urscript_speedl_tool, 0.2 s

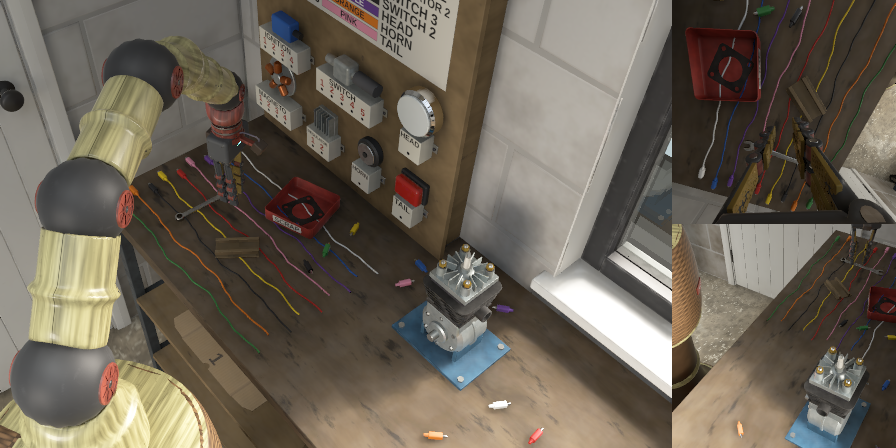R -210 1185 1204, 0 100 -1, -45 -1 -89, 28. Base. Camera 1306, 1 73 68, 100 -2 0

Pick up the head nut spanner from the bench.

speedl(in_tool([-0.209, -0.062, 0.085, -0.01, 0.00, -2.17]), a=5)
rq_move(201)
set_base([0.000, 0.000, 0.00])
